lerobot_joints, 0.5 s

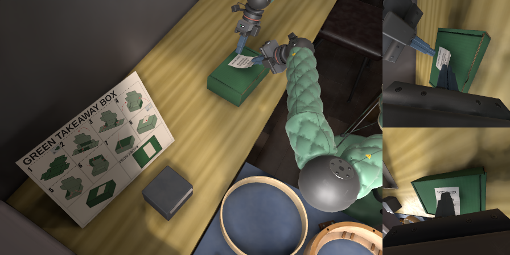R joints 92 29 -85 104 -88 70 -90, 759 87 116, 11 41 -91, -24 -88 -42, 0. L joints 113 53 -112 135 53 -58 -11, 679 129 128, 66 -27 -70, -68 18 -71, 0. Torso joints 468. Camera 575 997 976, 21 -49 -84, -92 -39 0
{"right_j1.pos": 91.6, "right_j2.pos": 28.7, "right_j3.pos": -85.0, "right_j4.pos": 103.5, "right_j5.pos": -87.6, "right_j6.pos": 70.2, "right_j7.pos": -89.9, "right_grip.pos": 0, "left_j1.pos": 113.5, "left_j2.pos": 53.3, "left_j3.pos": -111.9, "left_j4.pos": 135.1, "left_j5.pos": 53.3, "left_j6.pos": -58.0, "left_j7.pos": -11.5, "left_grip.pos": 0, "t1.pos": 468.1}

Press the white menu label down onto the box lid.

{"right_j1.pos": 89.9, "right_j2.pos": 26.5, "right_j3.pos": -86.2, "right_j4.pos": 101.8, "right_j5.pos": -90.0, "right_j6.pos": 68.5, "right_j7.pos": -89.5, "right_grip.pos": 0, "left_j1.pos": 111.4, "left_j2.pos": 53.6, "left_j3.pos": -112.9, "left_j4.pos": 136.0, "left_j5.pos": 49.6, "left_j6.pos": -57.9, "left_j7.pos": -9.7, "left_grip.pos": 0, "t1.pos": 469.2}
